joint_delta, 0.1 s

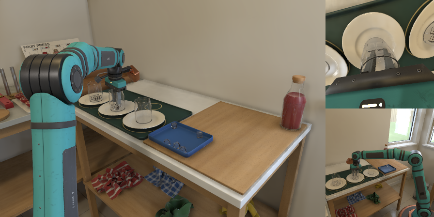R joints -33 15 86 5 72 39, 699 442 57, 5 14 -99, 13 98 14, 22. Camera -60 -451 500, 72 57 -40, 61 -79 -4

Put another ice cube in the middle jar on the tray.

R501498496501505500501
